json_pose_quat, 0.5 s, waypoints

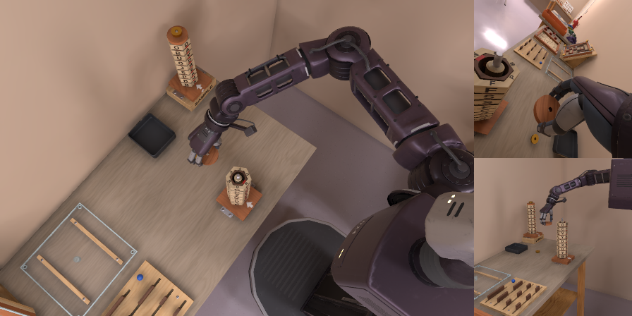R 507 -7 229, 1 0 -100, 18 98 0, 52, tips 13 7 105, 20 71 106, 5 72 105, -8 34 48, -18 34 43. Base. Camera 263 178 1083, 20 -25 -95, -79 -61 0
{"arm": {"position": [0.507, -0.007, 0.229], "rotation": [0.003, 0.091, 0.996, 0.001], "gripper": 0.052, "thumb": [0.013, 0.007, 0.105], "index": [0.020, 0.071, 0.106], "middle": [0.005, 0.072, 0.105], "ring": [-0.008, 0.034, 0.048], "little": [-0.018, 0.034, 0.043]}, "base": [0.000, 0.000, 0.000]}

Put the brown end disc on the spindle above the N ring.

{"arm": {"position": [0.417, -0.003, 0.299], "rotation": [0.000, 0.167, 0.986, 0.003], "gripper": 0.037, "thumb": [0.013, 0.019, 0.104], "index": [0.019, 0.065, 0.105], "middle": [0.005, 0.065, 0.105], "ring": [-0.009, 0.035, 0.047], "little": [-0.018, 0.035, 0.042]}}
